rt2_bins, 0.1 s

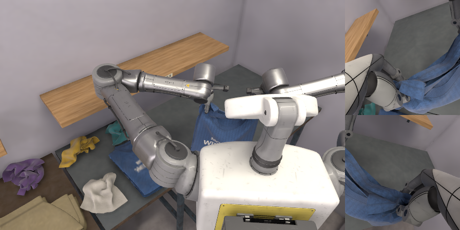R 509 -97 371, -18 -2 -98, 98 6 -18, 0, tips 18 48 131, 26 65 135, 6 64 136, -11 60 132. L 522 104 373, -18 2 -98, -97 17 18, 2, tips 17 -43 134, 26 -59 136, 8 -62 137, -11 -53 132. Base. Camera -363 199 1139, 74 5 -67, 6 -100 0

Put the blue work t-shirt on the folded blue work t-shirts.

0 127 128 128 129 128 131 255 128 128 128 128 128 128 128 128 128 128 128 128 125 127 129 128 129 131 255 128 128 128 128 128 128 128 128 128 128 128 128 128 128 128
